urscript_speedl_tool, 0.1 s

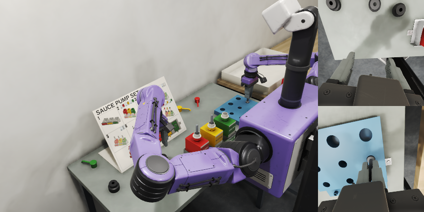R 441 859 1387, 0 100 0, 73 0 68, 9. L -60 705 820, 0 100 0, 87 0 48, 68. Base. Camera 925, -4 54 84, 100 7 0

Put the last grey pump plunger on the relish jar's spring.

speedl(in_tool([0.001, 0.000, -0.074, 0.00, 0.00, 0.00]), a=5) # right
rq_move(236) # right
speedl(in_tool([0.000, 0.000, 0.000, 0.00, 0.00, 0.00]), a=5) # left
rq_move(71) # left
set_base([0.000, 0.000, 0.00])
